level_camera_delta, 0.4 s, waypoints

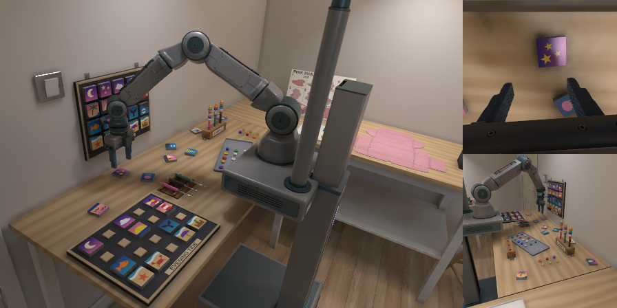R -370 648 1051, 0 100 0, 41 1 91, 70. Base. Camera 1536, 5 48 87, 100 -9 0

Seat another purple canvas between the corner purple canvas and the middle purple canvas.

R492543527500499500500 B500500500
